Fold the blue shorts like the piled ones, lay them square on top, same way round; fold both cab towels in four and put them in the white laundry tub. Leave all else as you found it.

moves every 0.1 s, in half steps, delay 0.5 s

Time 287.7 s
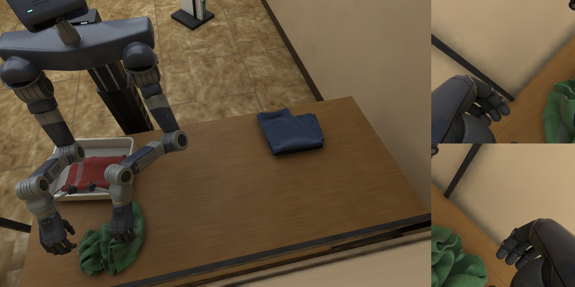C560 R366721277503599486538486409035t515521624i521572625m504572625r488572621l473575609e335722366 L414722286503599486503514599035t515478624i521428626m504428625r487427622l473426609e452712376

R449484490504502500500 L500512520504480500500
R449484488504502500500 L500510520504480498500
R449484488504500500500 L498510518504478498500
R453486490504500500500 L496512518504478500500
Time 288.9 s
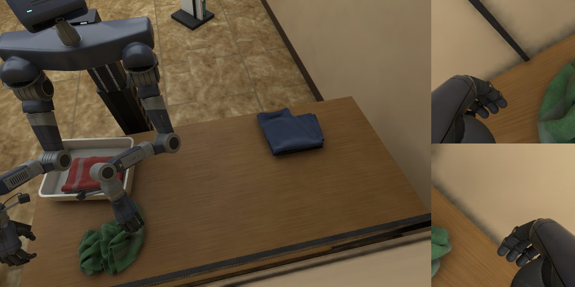C560 R337714270503600494537493408045t515517624i521577625m504577625r488577622l473580609e327714354 L413730297507600497453506588062t515492624i521415626m504414625r487414622l472412609e442716377

L490518519504470498500
L492516519504470498500
L493514517504474498500
L491510511504478500500e462502499
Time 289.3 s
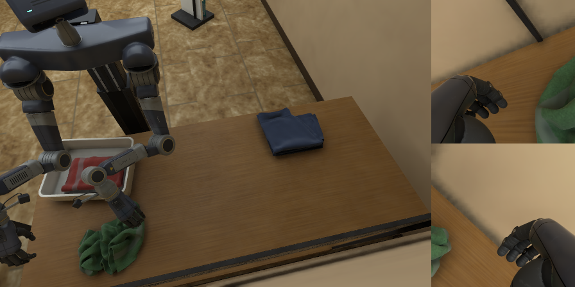C560 R337713270503600494537493408045t515517624i521577625m504577625r488577622l473580609e327714354 L411735301508600503433503574062t515492624i521415626m504414625r487414622l472412609e436715374

L493510511504480500500e434516519
L495514514504478498500e428518524
L495518516504476498500e436508519
L495516514504476498500e443500513
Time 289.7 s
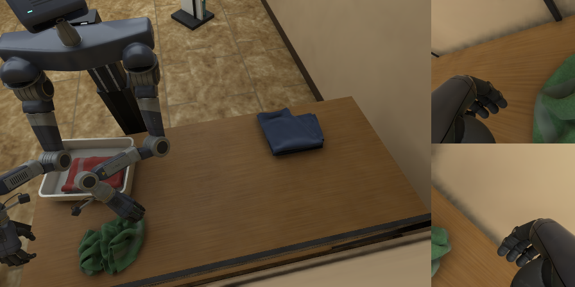C560 R337713270503600494537493408045t515517624i521577625m504577625r488577622l473580609e327715354 L409739305507599509417501556062t515492624i521415626m504414625r487414622l472412609e431714372

L495516512504478498500e447494510
L493514509502478500500e451490506
L493514511502476500500e456486502
L493514511504476498500e460484499
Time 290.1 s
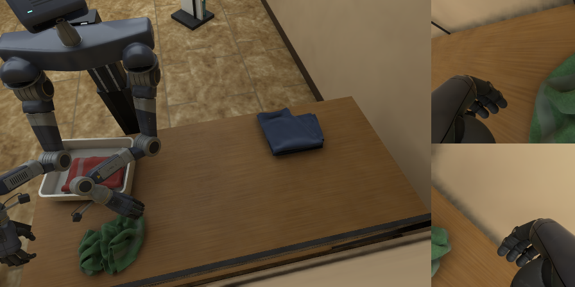C560 R337713270503600494537493408045t515517624i521577625m504577625r488577622l473580609e327715354 L407742308506599513409500541062t515492624i521415626m504414625r487414622l472412609e419717375

L495514512504476498500e464482497
L493514511502476500500e466480495
L493514511502476500500e470480493
L495514512504476498500e475478490
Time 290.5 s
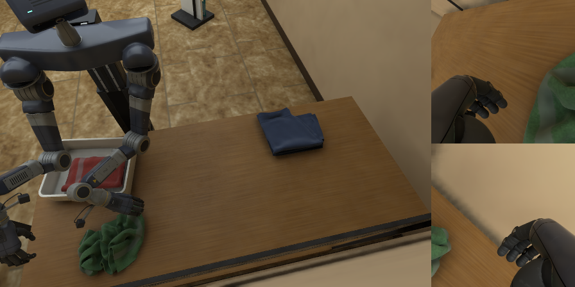C560 R337713270503600494537493408045t515517624i521577625m504577625r488577622l473580609e327715354 L405746310503599517403499524062t515492624i521415626m504414625r487414622l472412609e407716378

L495514512504478498500e479478490
L497508508502486500500e487484493
hold
R502498504
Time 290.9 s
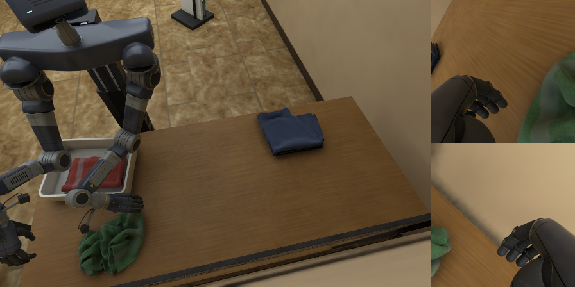C560 R337713270503600494537493408045t515517624i521577625m504577625r488577622l473580609e327715354 L403749313500598520400499505062t515492624i521415626m504414625r487414622l472412609e399712378

hold
hold
hold
hold
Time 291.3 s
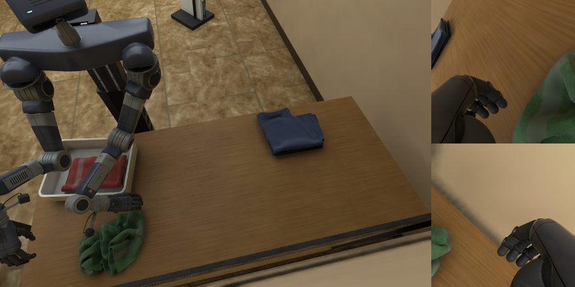C560 R337714270503600494537493408045t515517624i521577625m504577625r488577622l473580609e327715354 L402752314498597522401500489062t515492624i521415626m504414625r487414622l472412609e394709376

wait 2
L501514506
L497528510498498500500
L495534510
L495532510496498500500
L497528508
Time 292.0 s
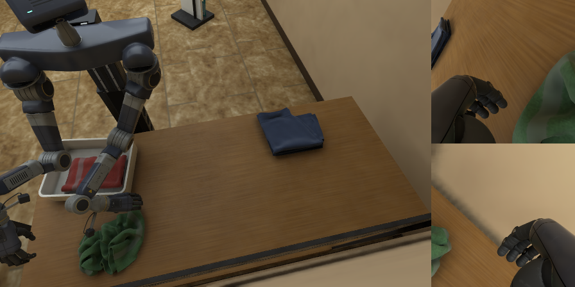C560 R337714270503600494537493408045t515517624i521577625m504577625r488577622l473580609e327715354 L402752314497597522401500489062t515492624i521415626m504414625r487414622l472412609e394709376

L500524504
L502522502
L502520502
L502512504
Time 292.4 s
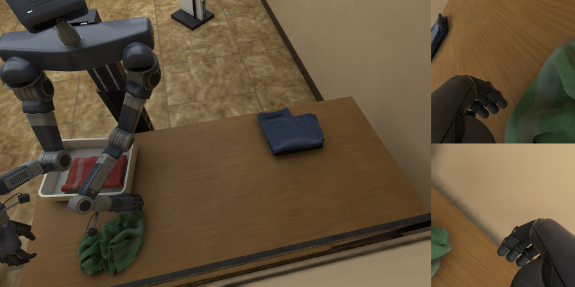C560 R337714270503600494537493408045t515517624i521577625m504577625r488577622l473580609e327715354 L401758316497598521401500488062t515492624i521415626m504414625r487414622l472412609e394710378

hold
hold
hold
L502502502t500495500i500505500m500505500r500505500l500506500
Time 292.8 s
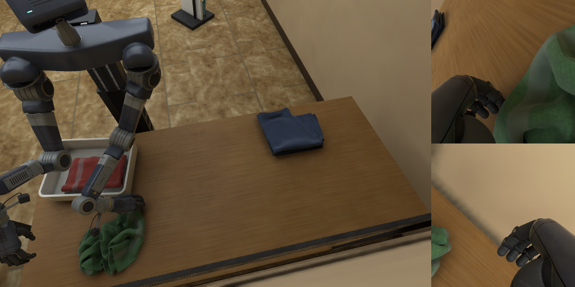C560 R337713270503600494537493408045t515517624i521577625m504577625r488577622l473580609e327715354 L401763316498598520401500488062t515492624i521415626m504414625r487414622l472412609e395711379

hold
Lt500495500m500505500l500505500
Lt500496500i500505500m500505500r500505500l500505500
Lt500496500m500505500r500505500l500506500
Lt500496500m500505500r500505499l500505500
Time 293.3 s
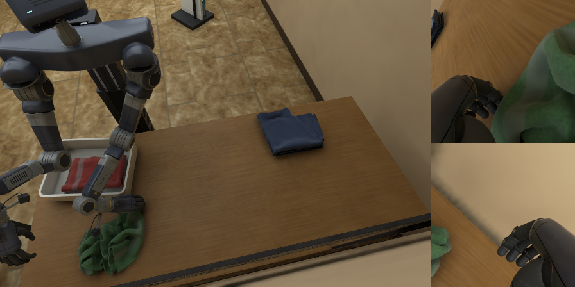C560 R337714270503600494537493408045t515517624i521577625m504577625r488577622l473580609e327715354 L401765316498598520401500488062t515492624i521415625m504414625r487414622l472412609e395711379

Lt500496500i500505500m500505500r500506499l500505500
Lt500496500m500505500r500505500l500505500
Lt500496500m500505500r500505500l500505500
Lt500496500i501501500m500505500r500505500l500505500
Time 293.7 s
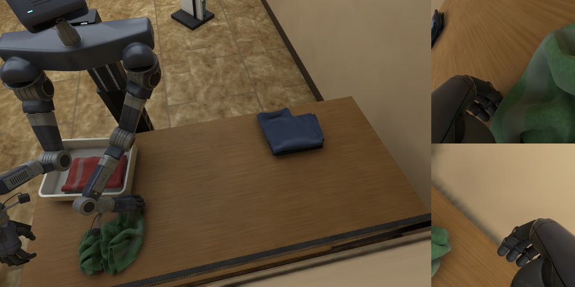C560 R337713270503600494537493408045t515517624i521577625m504577625r488577622l473580609e327715354 L401765316498598520401501488051t515486624i521417625m504422625r487421622l472420609e395711379

Lt500496500i501500500m500505500r500505500l500505500
Lt500496500m500505500r500505500l500505500
Lt500496500m500505500r500505500l500505500
Lt500495500m500505500r500505500l500505500
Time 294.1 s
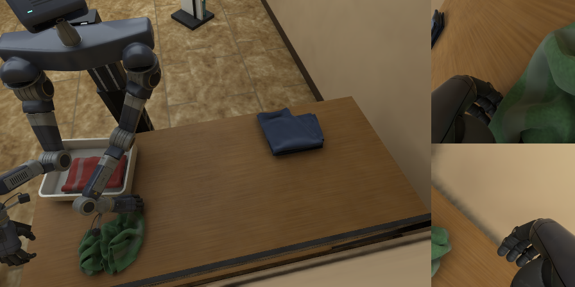C560 R337713270503600494537493408045t515517624i521577625m504577625r488577622l473580609e327715354 L401765316498598520401501488043t515481624i520418625m504428625r487428622l472427609e395711379

Lt500495500m500505500r500505500l500505500
Lt500495500m500506500r500505500l500505500
Lt500495500m500506500r500505500l500505500
Lt500496500m500506500r500505500l500505500
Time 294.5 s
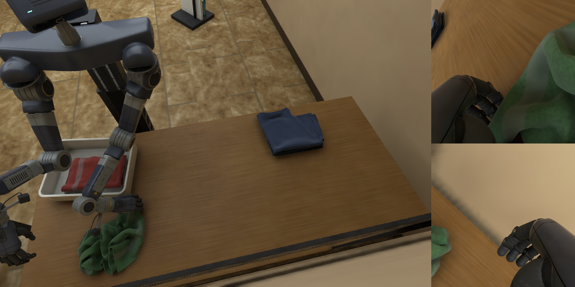C560 R337713270503600494537493408045t515517624i521577625m504577625r488577622l473580609e327715354 L401765316498598520401501488035t515476625i521417625m504434626r487434621l472433609e395711379

Lt500495500m500506500r500505500l501505500
Lt500495500m500506500r500505500l501505500
Lt500495500m500506500r500505500l500505500
Lt500495500m500506499r500505500l500505500
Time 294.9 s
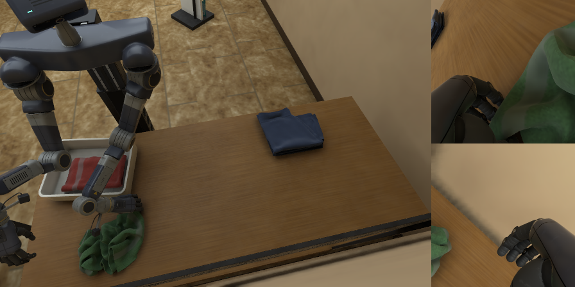C560 R337713270503600494537493408045t515517624i521577625m504577625r488577622l473580609e327715354 L401765316498598520401501488027t515471625i521417625m504440626r487440622l472439609e395711379

Lt500494500r500505500l500504500
Lt500493499r500504500
Lt500491499
Lt500491497i500503500r500489500l500493500
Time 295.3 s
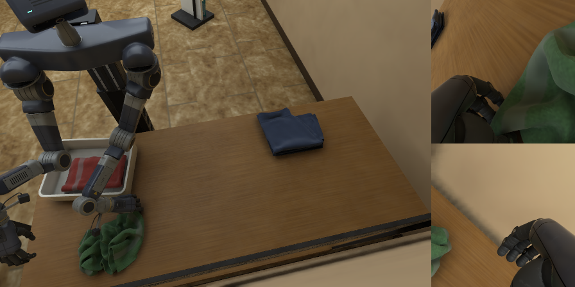C560 R337713270503600494537493408045t515517624i521577625m504577625r488577622l473580609e327715354 L401765316498598520401501488018t515466625i521417625m504448626r487447622l473446609e395711379

Lt501482494i500507500m500507497l500488500
Lt502475490i500512499m501510495
Lt502475489i500513498
Lt501478490m501512494r501500500l500499500
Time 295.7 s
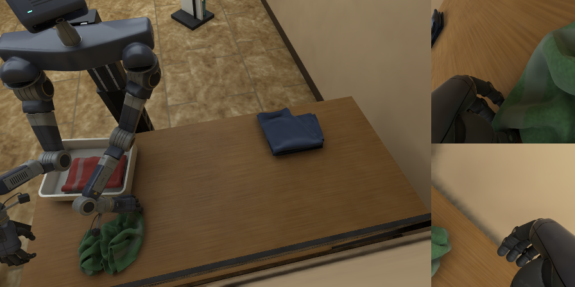C560 R337713270503600494537493408045t515517624i521577625m504577625r488577622l473580609e327715354 L401765316498598520401500488016t515464626i521417625m504449627r487452622l472451609e395711379

Li500505499r500501500l500501500
Lt499486493r500502500
L504496502l500501500
L506492502
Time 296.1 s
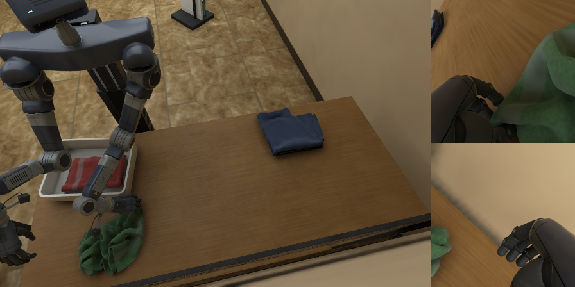C560 R337713270503600494537493408045t515517624i521577625m504577625r488577622l473580609e327715354 L401765316498598520401500488003t517455623i521424625m504448628r487441622l472440609e395711379

Lt498490496m503508496
L502496502t497497499i500500501m503506497
Lt496500501i500498501m502505498
L500496502m501506497l500501500
